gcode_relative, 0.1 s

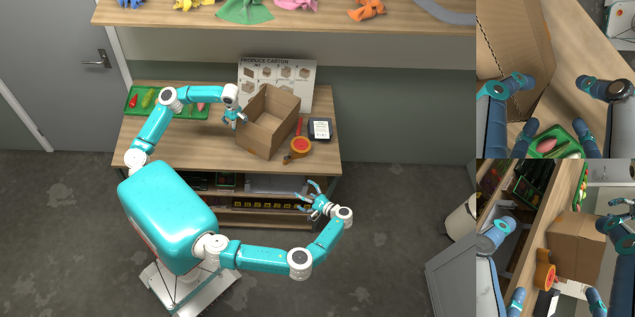R 519 -319 166, -1 93 -37, 69 28 67, 110, tips 0 -62 123, 62 0 123, 0 62 123, -62 0 124. L 523 148 242, 12 -1 -99, -70 -72 -7, 61, tips 0 38 123, 38 0 124, 0 -37 123, -37 0 124. Base. Camera -205 -681 1642, 36 40 -84, 74 -67 0

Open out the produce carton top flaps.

T1 G91 G1 X0.0 Y0.0 Z0.0 A0.0 B0.0 C0.0 S110.6
T2 G91 G1 X11.1 Y-13.2 Z4.7 A0.1 B0.6 C2.7 S69.5
